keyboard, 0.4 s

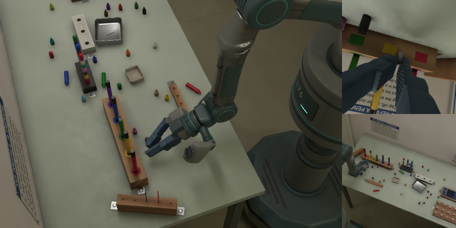R -70 1157 639, -80 52 -30, 34 -1 -94, 5. Base. Camera 1217, -1 83 55, 100 1 0

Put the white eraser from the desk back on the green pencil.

> a3 r78 w1 k5 j8 x5
